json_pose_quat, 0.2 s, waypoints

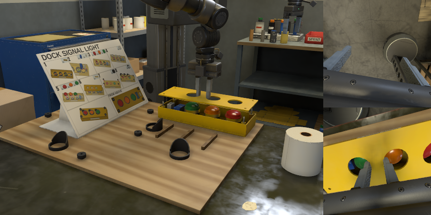R 384 -258 113, 0 0 -100, 95 31 0, 28. L 322 462 284, 0 0 -100, 0 -100 0, 110. Base. Camera 1096 -1083 458, -71 62 -34, 66 75 0
{"right": {"position": [0.384, -0.258, 0.113], "rotation": [0.000, -0.588, -0.809, 0.000], "gripper": 0.028}, "left": {"position": [0.322, 0.462, 0.284], "rotation": [0.000, 1.000, 0.000, 0.000], "gripper": 0.110}, "base": [0.000, 0.000, 0.000]}

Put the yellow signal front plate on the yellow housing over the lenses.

{"right": {"position": [0.385, -0.262, 0.102], "rotation": [-0.001, -0.588, -0.809, -0.001], "gripper": 0.018}, "left": {"position": [0.321, 0.462, 0.284]}}
